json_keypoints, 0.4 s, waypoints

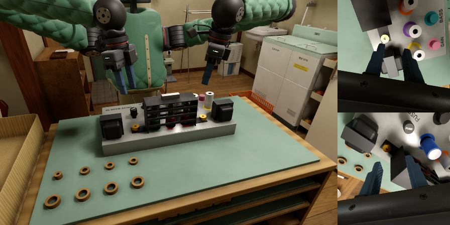R 693 -102 203, 10 12 -99, -79 61 0, 41. L 706 154 212, -8 -18 -98, -90 44 -1, 31. Base. Camera 1303 -129 470, -83 22 -51, 25 97 0
{"right": {"points": [680.8, -116.5, 321.5, 717.1, -120.5, 203.1, 668.5, -83.0, 202.9]}, "left": {"points": [715.4, 175.3, 329.9, 682.9, 165.4, 212.0, 728.8, 142.6, 212.4]}, "base": [0.0, 0.0, 0.000]}

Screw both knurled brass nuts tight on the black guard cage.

{"right": {"points": [641.2, -113.9, 377.2, 682.9, -145.5, 257.2, 600.1, -82.0, 257.1]}, "left": {"points": [645.7, 166.9, 377.0, 601.4, 188.2, 256.7, 690.5, 143.8, 257.3]}}
